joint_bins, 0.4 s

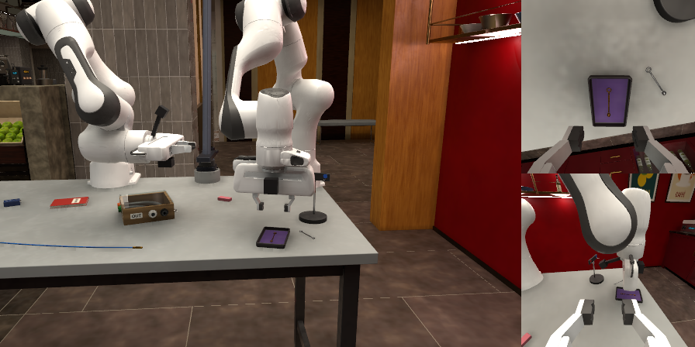R joints -23 33 52 130 102 57 20, 492 46 1070, 0 100 0, 100 0 0, 30. L joints 45 24 -33 133 28 28 -18, 566 270 934, 0 -1 -100, 14 99 0, 54. Camera 1525 285 1250, -97 -5 -24, -5 100 -1

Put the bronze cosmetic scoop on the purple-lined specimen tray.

128 128 128 128 128 128 128 97 143 115 110 130 115 139 137 255
